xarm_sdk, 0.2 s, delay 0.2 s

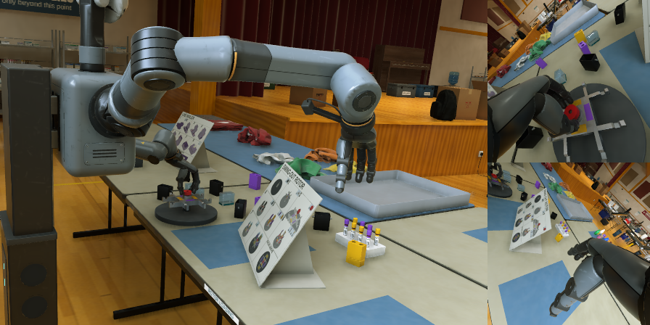R 440 -557 1182, -1 0 -100, 84 54 -1, 96, tips 17 -13 122, 29 106 123, 6 107 125, -18 107 121. L 480 313 903, 0 -3 -100, -97 -26 1, 34, tips 16 -22 124, 26 -72 125, 6 -72 124, -13 -41 66. Base. Camera -249 -1249 1425, 51 83 -23, 86 -51 8
right.set_servo_cartesian([440.0, -557.3, 1182.4, -179.7, -0.2, 122.7])
right.set_gripper_position(850)
right.move_thumb(16.9, -12.7, 121.9)
right.move_index(29.1, 106.0, 123.5)
right.move_middle(5.6, 107.0, 124.6)
right.move_ring(-18.0, 106.8, 121.1)
left.set_servo_cartesian([479.9, 313.0, 902.8, 179.6, -1.4, -75.1])
left.set_gripper_position(300)
left.move_thumb(16.5, -21.6, 123.6)
left.move_index(25.8, -72.3, 124.8)
left.move_middle(5.6, -71.7, 124.2)
left.move_ring(-13.2, -40.7, 66.1)
base.move(0.0, 0.0, 0.0)

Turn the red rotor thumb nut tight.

right.set_servo_cartesian([440.6, -557.8, 1182.1, -179.7, -0.2, 122.7])
right.move_thumb(16.8, -12.7, 121.9)
left.set_servo_cartesian([480.5, 312.9, 902.6, 180.4, -1.1, -42.8])
left.set_gripper_position(301)
left.move_thumb(16.4, -21.7, 123.5)
left.move_index(25.8, -72.4, 124.7)
left.move_middle(5.6, -71.7, 124.1)
left.move_ring(-13.4, -41.0, 65.9)
